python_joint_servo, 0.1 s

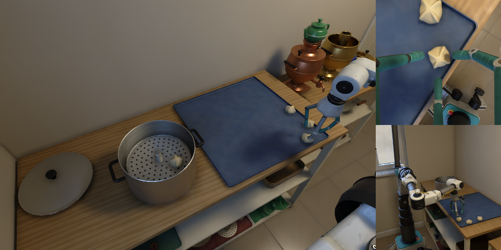R joints 128 103 -122 116 -103 89 19, 372 -490 70, 13 -9 -99, -99 6 -14, 54, tips 0 -34 199, 29 17 199, -29 17 199. Torso joints 322. Base. Camera 72 262 799, 61 -33 -72, -51 -86 -4
arm.servo_j([2.228, 1.795, -2.129, 2.031, -1.803, 1.547, 0.327])
arm.gripper.move(0.054)
arm.move_thumb(0.000, -0.034, 0.199)
arm.move_index(0.029, 0.017, 0.199)
arm.move_middle(-0.029, 0.017, 0.199)
torso.move(0.322)
base.move(0.000, 0.000, 0.000)

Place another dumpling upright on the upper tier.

arm.servo_j([2.191, 1.724, -2.203, 1.848, -1.642, 1.485, 0.219])
arm.move_index(0.029, 0.016, 0.199)
arm.move_middle(-0.029, 0.016, 0.199)
